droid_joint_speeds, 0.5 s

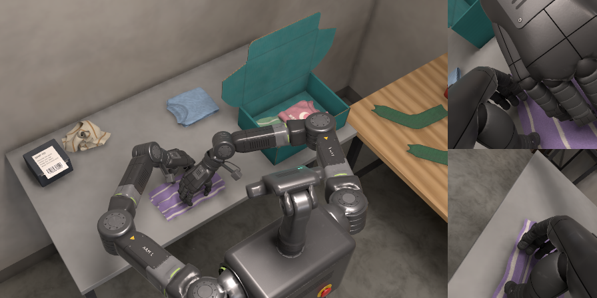R joints 80 33 -92 96 99 -49 -35, 438 -19 39, 0 1 -100, 0 100 1, 48, tips 15 15 124, 21 78 125, 4 79 125, -13 79 122, -28 81 109. L joints 82 17 -92 64 113 -55 -54, 540 -18 39, 0 -1 -100, 0 100 -1, 48, tips 15 -15 124, 21 -78 125, 4 -79 125, -12 -79 121, -28 -81 109. Torso joints 284. Base. Camera -349 486 1560, 48 -36 -80, -57 -82 3

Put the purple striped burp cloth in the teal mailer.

[-0.03, -0.01, 0.00, -0.02, -0.01, 0.01, -0.04, 0.49, 0.000, 0.000, 0.000, 0.000, 0.000, 0.000, 0.000, 0.000, 0.000, 0.000, 0.000, 0.000, 0.000, 0.000, 0.000, -0.03, -0.01, 0.00, -0.02, -0.01, 0.01, -0.02, 0.50, 0.000, 0.000, 0.000, 0.000, 0.000, 0.000, 0.000, 0.000, 0.000, 0.000, 0.000, 0.000, 0.000, 0.000, 0.000, 0.000, 0.000, 0.000, 0.000]
